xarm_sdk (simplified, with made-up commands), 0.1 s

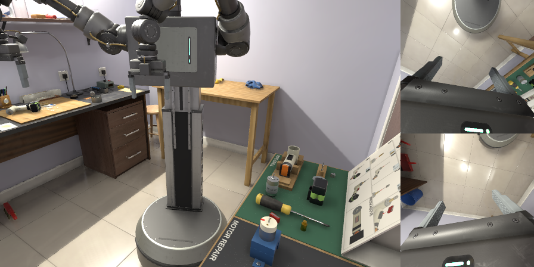R 411 -482 1123, 0 0 -100, 0 100 0, 110. L 314 -35 1074, 0 0 -100, 0 100 0, 110. Base. Camera 1134 237 1291, -91 -11 -39, -12 99 1
right.set_servo_cartesian([411.1, -481.6, 1123.0, 179.9, 0.1, 180.0])
right.set_gripper_position(850)
left.set_servo_cartesian([314.1, -35.1, 1074.2, 179.9, 0.1, -180.0])
left.set_gripper_position(850)
base.move(0.0, 0.0, 0.0)

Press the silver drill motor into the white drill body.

right.set_servo_cartesian([411.7, -481.2, 1123.1, 180.0, 0.0, 180.0])
left.set_servo_cartesian([314.4, -34.7, 1074.1, 180.0, 0.0, -180.0])
base.move(56.6, 0.0, 0.0)
